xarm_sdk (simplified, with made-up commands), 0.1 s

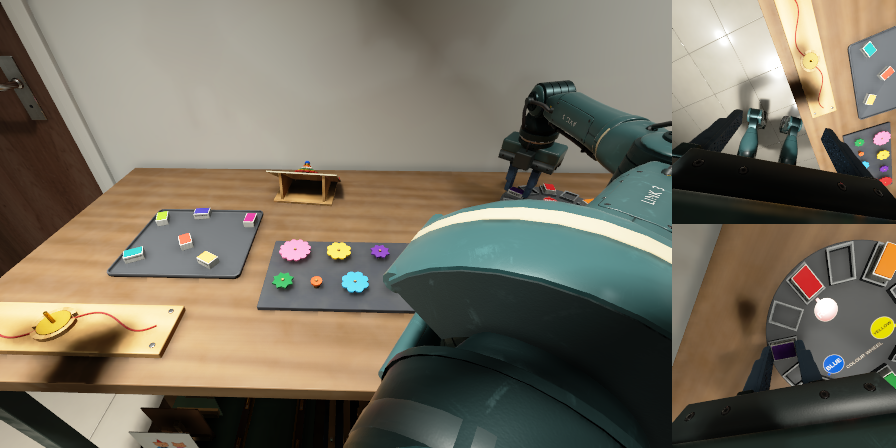R 100 -823 32, -3 -16 -99, -98 22 -1, 31. L 462 4 225, 0 0 -100, 0 -100 0, 110. Base. Head -54 37. Camera 81 -70 393, 47 -65 -60, -81 -59 0
right.set_servo_cartesian([99.6, -823.1, 32.4, -179.4, -9.3, -102.7])
right.set_gripper_position(241)
left.set_servo_cartesian([462.0, 4.3, 224.8, 180.0, 0.0, 0.0])
left.set_gripper_position(850)
base.move(0.0, 0.0, 0.0)
head.move(-53.9, 36.9)

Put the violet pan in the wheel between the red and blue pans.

right.set_servo_cartesian([99.7, -823.1, 31.4, -179.5, -9.3, -102.7])
right.set_gripper_position(357)
left.set_servo_cartesian([462.0, 4.2, 224.8, 180.0, 0.0, 0.0])
base.move(0.1, 0.2, 0.0)
